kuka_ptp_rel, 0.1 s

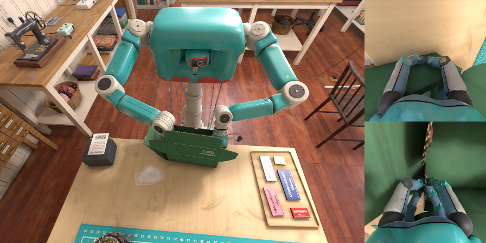R joints 67 31 -68 86 73 -87 21, 473 -104 951, 1 0 -100, 71 70 1, 0, tips 0 -7 122, 7 0 123, 0 6 122, -9 0 122. L joints 63 39 -77 105 -139 78 125, 487 129 935, 47 0 -88, 67 65 36, 18, tips 0 9 122, 10 0 121, 0 -22 121, -21 0 121. Torso joints 549. Base. Camera 831 6 1683, -58 -6 -81, -8 100 -2

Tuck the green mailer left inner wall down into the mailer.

L: PTP_REL {A1 -0.12, A2 -0.03, A3 -0.07, A4 -0.09, A5 -0.14, A6 -0.11, A7 0.00}
L: GRIP(3.6)
